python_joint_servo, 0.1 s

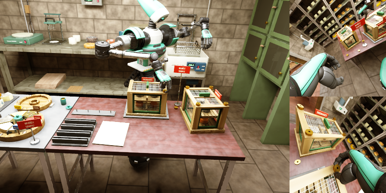R joints 83 85 -89 134 51 -63 61, 417 -270 205, 0 0 -100, 100 -4 0, 16, tips 7 32 123, 26 61 124, 7 65 125, -10 41 57, -22 41 51. L joints 117 104 -84 132 110 -79 -5, 323 307 384, 0 0 -100, -79 61 0, 32, tips 15 -24 124, 21 -70 125, 4 -70 125, -13 -71 122, -28 -73 109. Torso joints 323. Base. Camera 1137 -1185 766, -62 63 -47, 70 71 3
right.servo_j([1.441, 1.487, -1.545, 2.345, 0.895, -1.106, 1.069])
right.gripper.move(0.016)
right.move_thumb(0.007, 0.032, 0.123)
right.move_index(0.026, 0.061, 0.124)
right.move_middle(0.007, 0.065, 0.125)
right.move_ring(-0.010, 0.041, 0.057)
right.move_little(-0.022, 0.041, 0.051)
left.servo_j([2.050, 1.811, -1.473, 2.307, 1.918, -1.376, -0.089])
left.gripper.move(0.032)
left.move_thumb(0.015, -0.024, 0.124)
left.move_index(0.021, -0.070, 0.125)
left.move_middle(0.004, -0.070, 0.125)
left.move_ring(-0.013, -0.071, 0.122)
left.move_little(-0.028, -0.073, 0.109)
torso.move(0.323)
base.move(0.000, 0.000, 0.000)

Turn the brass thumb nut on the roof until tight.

right.servo_j([1.436, 1.464, -1.539, 2.351, 0.853, -1.175, 1.179])
right.gripper.move(0.001)
right.move_thumb(0.022, 0.059, 0.112)
right.move_index(0.022, 0.050, 0.120)
right.move_middle(0.006, 0.048, 0.117)
right.move_ring(-0.010, 0.043, 0.056)
right.move_little(-0.021, 0.042, 0.051)
left.servo_j([2.051, 1.809, -1.472, 2.309, 1.917, -1.376, -0.085])
left.move_index(0.021, -0.071, 0.125)
left.move_ring(-0.013, -0.070, 0.122)
left.move_little(-0.028, -0.072, 0.109)
